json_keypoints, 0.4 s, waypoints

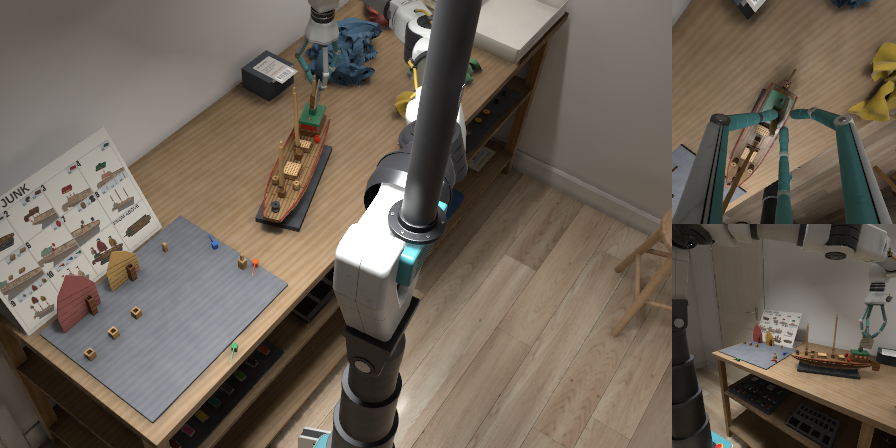R 501 -704 224, 0 0 -100, -98 -20 -1, 23, tips 0 -18 199, 15 9 199, -15 9 200. Base. Camera -232 734 1524, 27 -59 -76, -89 -46 5
{"arm": {"points": [500.9, -704.1, 344.0, 522.5, -699.6, 224.1, 480.5, -708.1, 223.9], "thumb": [0.0, -17.9, 199.3], "index": [15.5, 8.9, 199.5], "middle": [-15.4, 8.9, 199.8]}, "base": [0.0, 0.0, 0.000]}

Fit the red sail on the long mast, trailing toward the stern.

{"arm": {"points": [500.6, -703.4, 416.6, 522.2, -698.7, 296.7, 480.0, -707.2, 296.5], "index": [15.0, 9.5, 199.4], "middle": [-15.6, 8.8, 199.7]}, "base": [0.1, 0.1, 0.000]}
